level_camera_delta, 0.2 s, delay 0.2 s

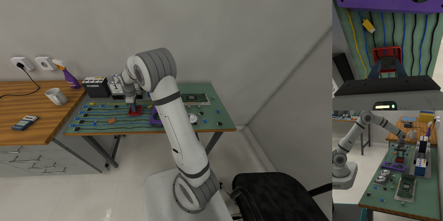R -220 548 550, 0 100 1, 3 1 -100, 39. Camera 590, 0 72 69, 100 0 0

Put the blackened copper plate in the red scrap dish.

R499524500500500500462
